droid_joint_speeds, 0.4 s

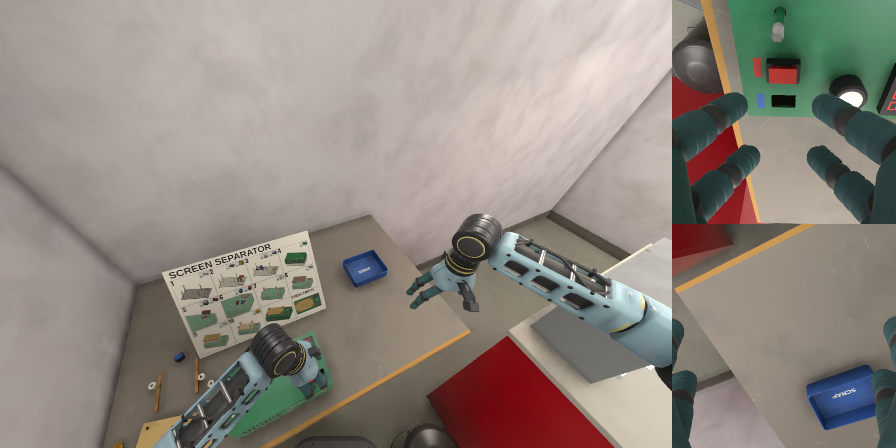R joints 47 61 -56 116 71 -94 -42, 418 -258 267, 0 0 -100, 0 100 0, 112, tips 19 -66 131, 19 66 131, -19 66 131, -19 -66 131. L joints -9 21 -38 121 18 -87 -113, 298 53 125, 9 -27 -96, 92 40 -2, 36, tips 19 24 131, 19 -29 132, -19 -23 131, -19 23 131. Torso joints 930. Base. Head 0 43. Camera 135 -1 785, 73 0 -68, 0 -100 0

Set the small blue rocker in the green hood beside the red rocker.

[0.00, 0.00, 0.00, 0.00, 0.00, 0.00, 0.00, 0.00, 0.000, 0.000, 0.000, 0.000, 0.000, 0.000, 0.000, 0.000, 0.000, 0.000, 0.000, 0.000, 0.01, 0.01, 0.00, 0.05, 0.02, -0.05, 0.02, 0.72, 0.000, 0.000, 0.000, 0.000, 0.000, 0.000, 0.000, 0.000, 0.000, 0.000, 0.000, 0.000, 0.000, 0.000, 0.000, 0.000, 0.00, 0.00]
